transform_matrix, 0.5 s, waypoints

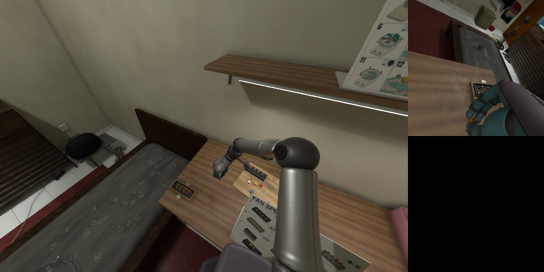R 422 337 166, 0 -1 -100, -84 54 0, 3, tips 15 37 124, 25 55 126, 7 55 126, -10 42 60, -21 40 54. Base. Camera 13 199 896, 62 38 -69, 52 -85 0
matrix: -0.541 -0.841 -0.004 0.422 -0.841 0.541 -0.010 0.337 0.011 -0.002 -1.000 0.166; gripper: 0.003; thumb: 0.015 0.037 0.124; index: 0.025 0.055 0.126; middle: 0.007 0.055 0.126; ring: -0.010 0.042 0.060; little: -0.021 0.040 0.054
base: 0.000 0.000 0.000

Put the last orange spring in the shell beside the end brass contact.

matrix: -0.554 -0.832 -0.004 0.302 -0.832 0.555 -0.006 0.469 0.007 0.000 -1.000 0.093; gripper: 0.000; thumb: 0.015 0.043 0.123; index: 0.024 0.052 0.125; middle: 0.006 0.052 0.125; ring: -0.010 0.042 0.059; little: -0.022 0.040 0.055
